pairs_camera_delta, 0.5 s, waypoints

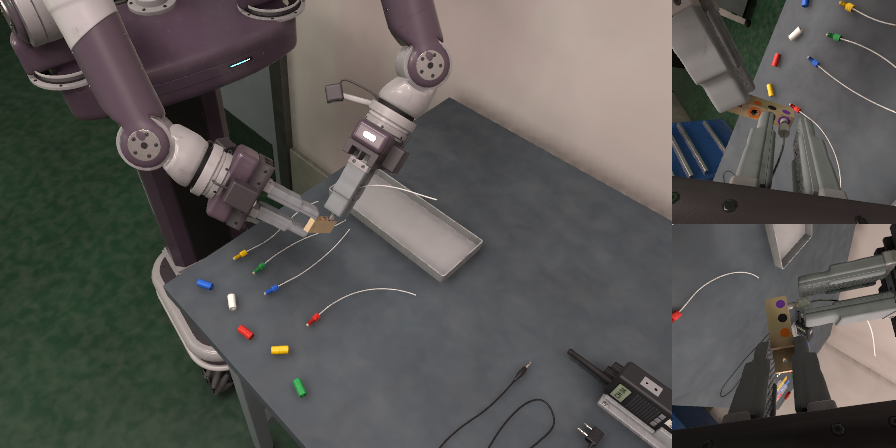R -44 -7 721, 84 43 33, 52 -82 -23, 19. L 6 -28 756, -50 84 23, 32 -6 95, 20. Camera 720, 1 -65 -76

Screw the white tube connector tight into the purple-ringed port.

R: position x=+0 y=+0 z=+0 rotation rx=+0.0 ry=+0.1 rz=-0.1 grip=-19 | L: position x=-1 y=+0 z=+0 rotation rx=+9.1 ry=-15.8 rz=-4.2
